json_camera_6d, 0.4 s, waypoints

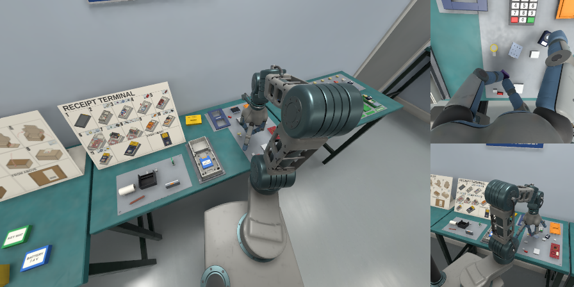R 171 -63 737, 2 56 83, 94 28 -21, 3, tips 0 -9 157, 112 0 147, 0 13 157, -112 0 147. Base. Camera 636, 0 -59 -81
{"arm": {"position": [0.171, -0.063, 0.737], "rotation": [0.348, -0.779, 0.521, 0.937, 0.280, -0.208], "gripper": 0.003, "thumb": [0.000, -0.009, 0.157], "index": [0.112, 0.000, 0.147], "middle": [0.000, 0.013, 0.157], "ring": [-0.112, 0.000, 0.147]}, "base": [0.000, 0.000, 0.000]}

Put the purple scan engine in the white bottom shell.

{"arm": {"position": [0.052, 0.032, 0.668], "rotation": [-0.109, -0.819, 0.563, 0.994, -0.086, 0.068], "gripper": 0.000, "thumb": [0.000, -0.007, 0.156], "index": [0.112, 0.000, 0.147], "middle": [0.000, 0.009, 0.156], "ring": [-0.112, 0.000, 0.147]}, "base": [0.000, 0.000, 0.000]}
